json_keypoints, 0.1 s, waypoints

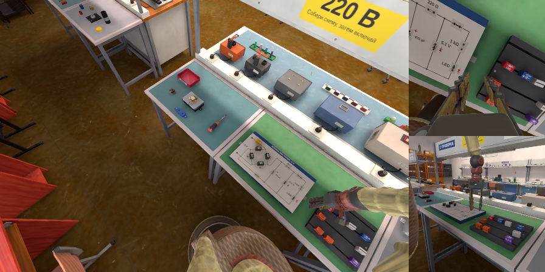R 535 -16 107, -1 1 -100, 63 -78 -1, 40. Base. Camera 15 244 1054, 26 37 -89, 82 -57 0
{"arm": {"points": [536.4, -17.1, 227.2, 516.1, 7.5, 107.7, 554.0, -39.5, 106.8]}, "base": [0.0, 0.0, 0.000]}

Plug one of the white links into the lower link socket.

{"arm": {"points": [541.4, -43.9, 227.9, 518.8, -21.8, 108.2, 561.2, -64.8, 107.5]}, "base": [-0.4, 0.2, 0.000]}
